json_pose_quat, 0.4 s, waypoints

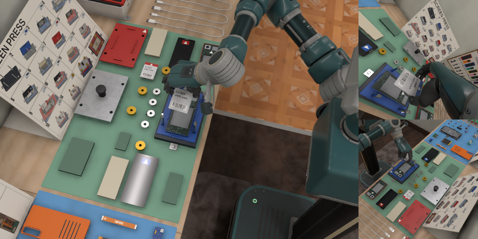R 482 -98 137, 2 -24 -97, 100 0 2, 51, tips 15 8 125, 24 75 125, 6 74 125, -10 43 56, -22 42 51. Base. Camera 351 498 1051, 11 -48 -87, -97 -26 2
{"arm": {"position": [0.482, -0.098, 0.137], "rotation": [0.093, 0.703, 0.701, -0.078], "gripper": 0.051, "thumb": [0.015, 0.008, 0.125], "index": [0.024, 0.075, 0.125], "middle": [0.006, 0.074, 0.125], "ring": [-0.010, 0.043, 0.056], "little": [-0.022, 0.042, 0.051]}, "base": [0.000, 0.000, 0.000]}

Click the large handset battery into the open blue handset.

{"arm": {"position": [0.476, -0.103, 0.068], "rotation": [0.091, 0.703, 0.700, -0.085], "gripper": 0.036, "thumb": [0.016, 0.025, 0.123], "index": [0.023, 0.068, 0.124], "middle": [0.006, 0.067, 0.124]}}
